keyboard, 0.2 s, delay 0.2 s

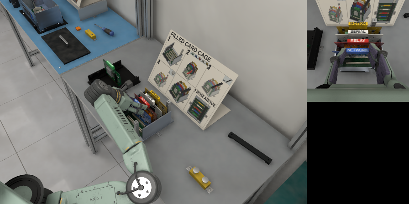R -72 844 712, 51 75 41, 62 0 -78, 61. Base. Camera 989, 0 76 65, 100 0 0

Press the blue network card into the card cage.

> a1 f1 x11
